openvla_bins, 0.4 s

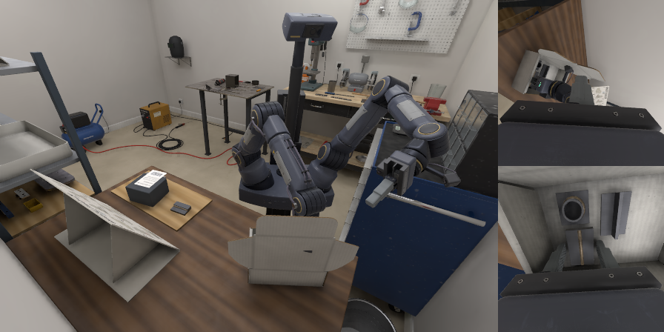R 159 284 719, -1 84 54, -100 -3 3, 54. L 296 83 532, -74 66 -13, -41 -59 -69, 0. Base. Camera 640, 1 -84 -53

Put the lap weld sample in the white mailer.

128 87 102 128 128 128 124 128 128 128 128 128 128 0 128 128 128
